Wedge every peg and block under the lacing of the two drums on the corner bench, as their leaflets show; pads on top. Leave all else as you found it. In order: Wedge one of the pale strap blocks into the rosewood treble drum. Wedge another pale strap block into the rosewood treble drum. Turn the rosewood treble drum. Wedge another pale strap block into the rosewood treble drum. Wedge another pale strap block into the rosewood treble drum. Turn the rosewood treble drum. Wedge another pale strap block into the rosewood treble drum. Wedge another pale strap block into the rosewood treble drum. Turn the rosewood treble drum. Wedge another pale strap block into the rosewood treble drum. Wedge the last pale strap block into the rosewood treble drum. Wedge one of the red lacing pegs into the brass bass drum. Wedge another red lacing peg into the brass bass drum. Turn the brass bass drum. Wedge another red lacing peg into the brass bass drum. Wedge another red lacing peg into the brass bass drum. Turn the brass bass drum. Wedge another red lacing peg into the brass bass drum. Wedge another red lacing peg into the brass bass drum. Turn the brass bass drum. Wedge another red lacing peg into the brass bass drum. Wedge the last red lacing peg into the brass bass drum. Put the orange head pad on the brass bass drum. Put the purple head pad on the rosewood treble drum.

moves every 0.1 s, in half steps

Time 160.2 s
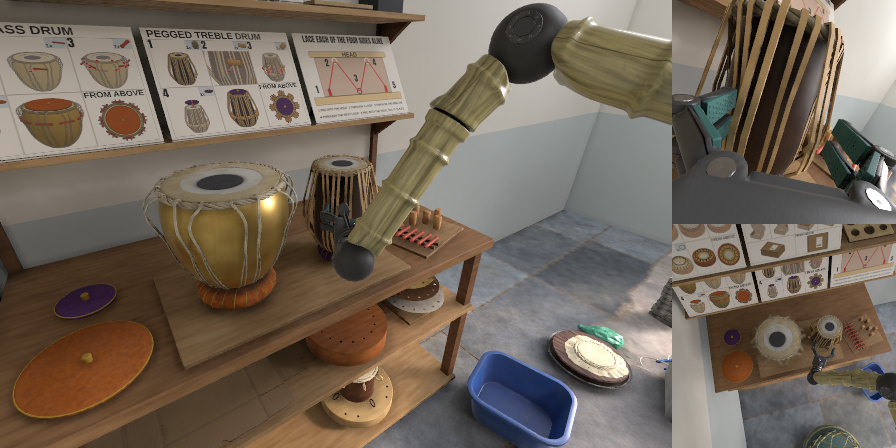C527 R511597454501500600600501499112e580498405

hold
hold
R501498498500500500473
hold
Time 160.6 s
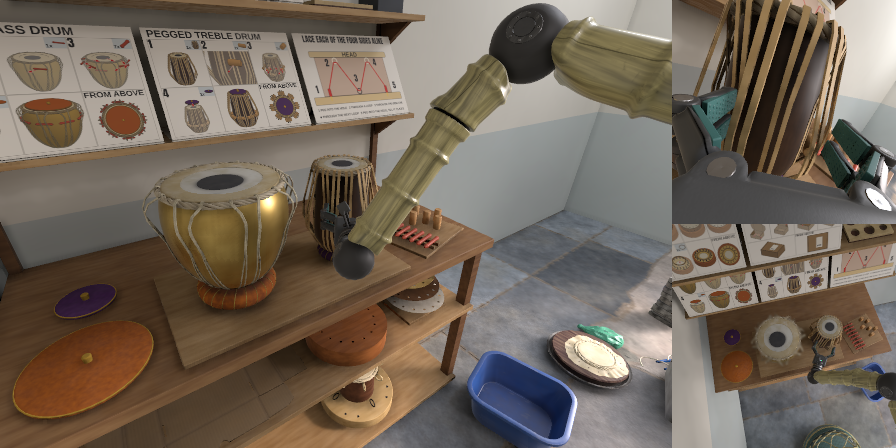C527 R511597455501500600600501499112e580498405

R500500500
hold
R502500501500498500500
R507500503500488500500
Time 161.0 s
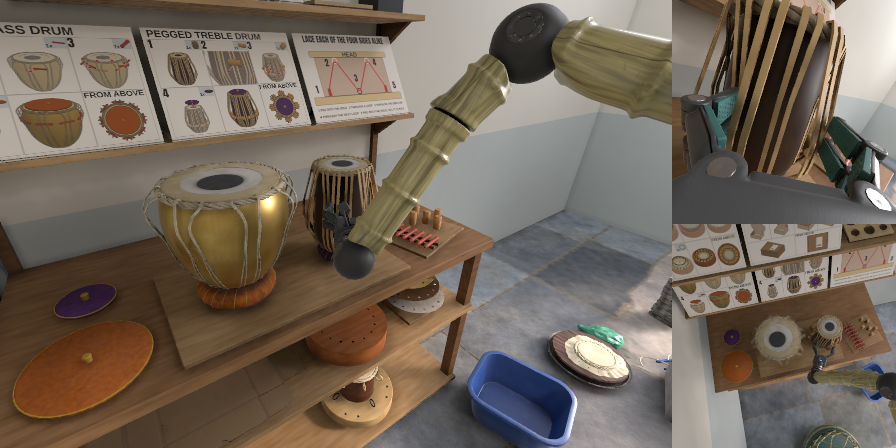C527 R511597455501500600600501499103e580498405

R515500506500476500500
R522500508500466500500
R526500510500464500500e541468522
R526500512501464498500
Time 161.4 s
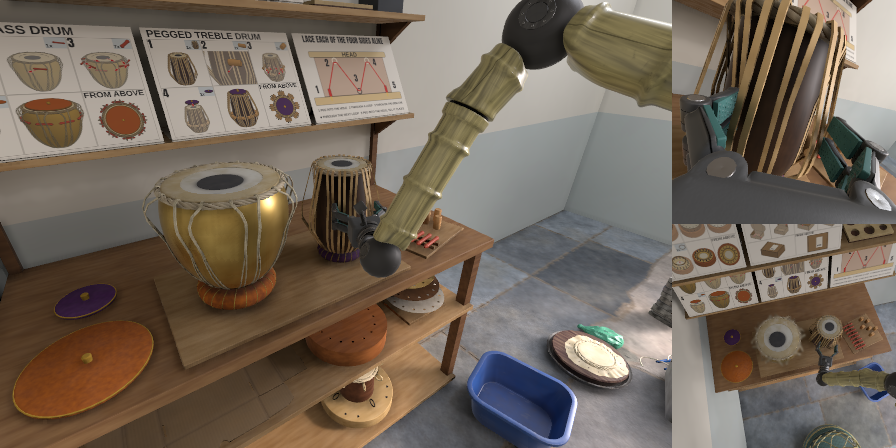C527 R515597456479500598598501521103e586492408

R525500514501466498500
R524500515501466498500
R523500517501464498500
R521500518501466498500
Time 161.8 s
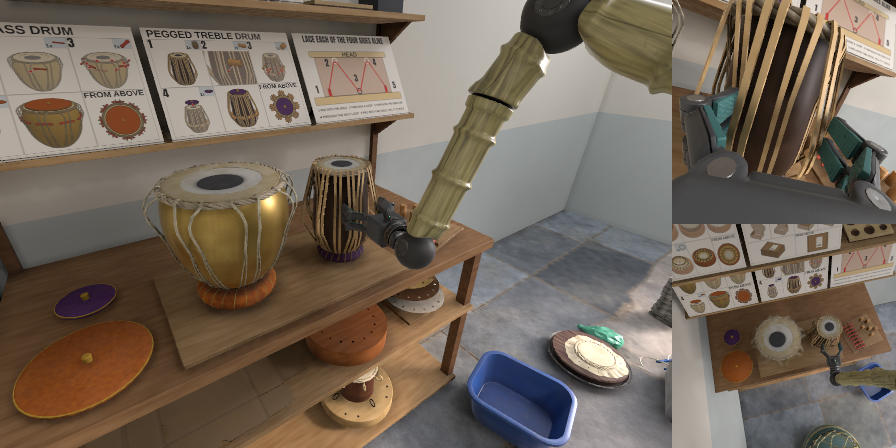C527 R520597460453500589589501547103e594486412

R521500518501466498500
R518500520501466498500
R518500521501464498500
R517500523501464498500
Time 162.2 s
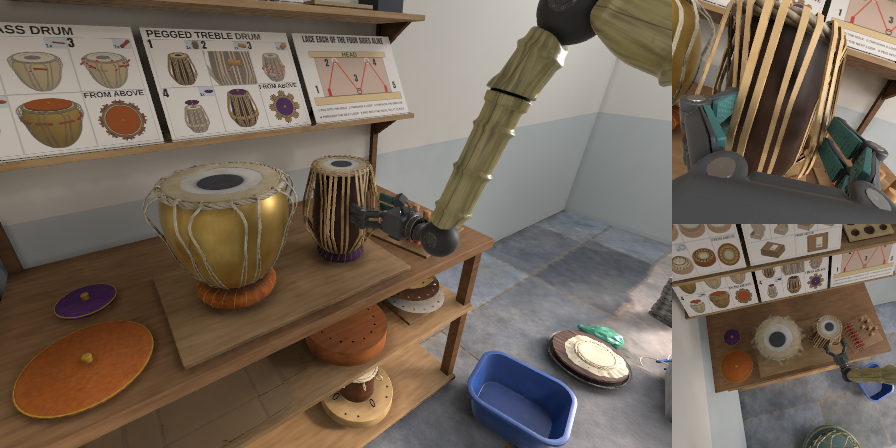C527 R524597464432500573573500568103e602483416

R515500523500466500500
R512500524500466500500
R510500525500464500500
R509498527502464501500
